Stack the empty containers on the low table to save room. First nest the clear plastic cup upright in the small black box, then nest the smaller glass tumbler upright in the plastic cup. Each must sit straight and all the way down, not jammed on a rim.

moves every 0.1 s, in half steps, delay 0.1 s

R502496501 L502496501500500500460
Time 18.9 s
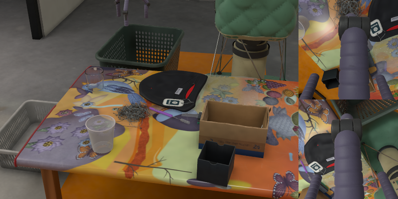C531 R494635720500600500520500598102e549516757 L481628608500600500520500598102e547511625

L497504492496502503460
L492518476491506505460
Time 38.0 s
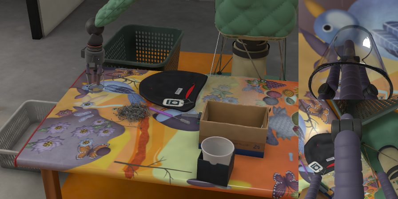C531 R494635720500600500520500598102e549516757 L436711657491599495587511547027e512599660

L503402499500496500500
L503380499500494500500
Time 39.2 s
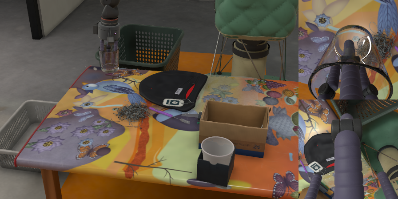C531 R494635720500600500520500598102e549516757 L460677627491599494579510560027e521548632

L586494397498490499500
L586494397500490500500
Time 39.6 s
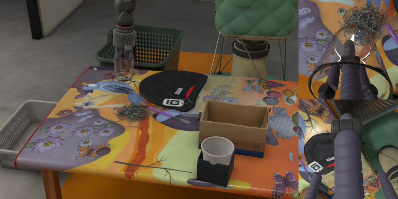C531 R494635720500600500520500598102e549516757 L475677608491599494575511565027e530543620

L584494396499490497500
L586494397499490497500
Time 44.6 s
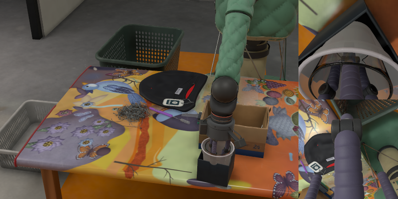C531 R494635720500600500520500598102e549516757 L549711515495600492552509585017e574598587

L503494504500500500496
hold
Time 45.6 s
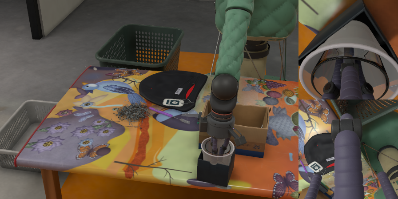C531 R494635720500600500520500598102e549516757 L549705515495600492552509585013e574589585

L508384515500500500540
L511376523500500500540
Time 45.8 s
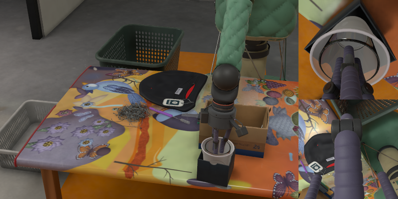C531 R494635720500600500520500598102e549516757 L549695516495600491552510585013e574576583

L514378536500500500540
L519386547502500501540
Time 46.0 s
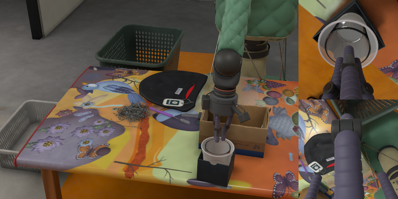C531 R494635720500600500520500598102e549516757 L550684519495599491552511585022e574562584

L518406549503500499540
L516430544503500499540
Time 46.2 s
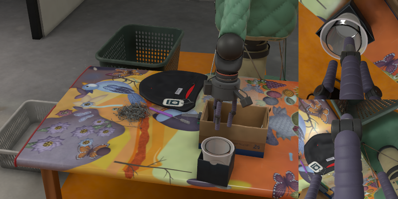C531 R494635720500600500520500598102e549516757 L552675523495599491552511585059e575550585

L510460529503500499540
L506482514502500501525
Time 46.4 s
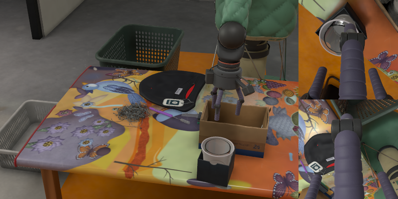C531 R494635720500600500520500598102e549516757 L553671526495599491552510585091e576545587

hold
hold
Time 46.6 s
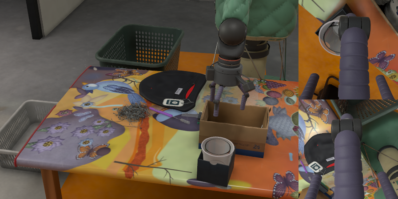C531 R494635720500600500520500598102e549516757 L553671527495600492552510585102e576544587

hold
hold
hold
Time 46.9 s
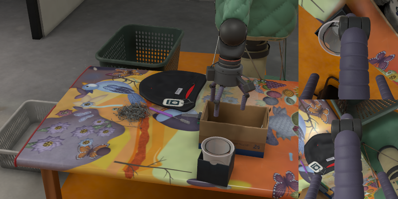C531 R494635720500600500520500598102e549516757 L553671527495600492552510585102e576544587

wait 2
L499496502
hold
L499498502
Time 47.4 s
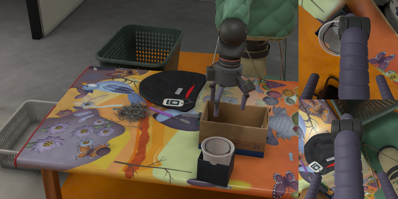C531 R494635720500600500520500598102e549516757 L553671527495600492552510585102e576544587

hold
hold
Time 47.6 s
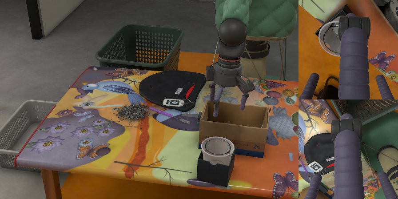C531 R494635720500600500520500598102e549516757 L553671527495600492552510585102e576544587

hold
hold
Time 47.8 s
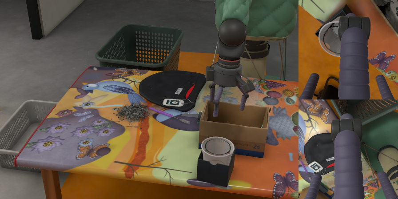C531 R494635720500600500520500598102e549516757 L553671527495600492552510585102e576544587

hold
hold
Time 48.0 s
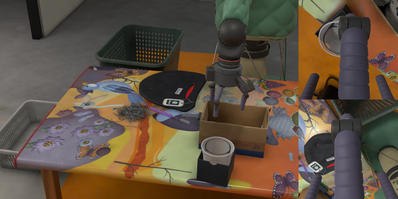C531 R494635720500600500520500598102e549516757 L553671527495600492552510585102e576544587

hold
hold
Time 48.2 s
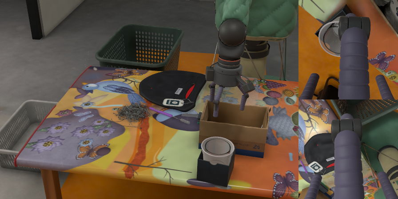C531 R494635720500600500520500598102e549516757 L553671527495600492552510585102e576544587

hold
hold
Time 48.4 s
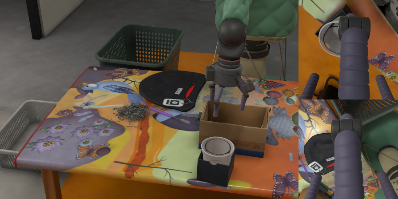C531 R494635720500600500520500598102e549516757 L553671527495600492552510585102e576544587

done
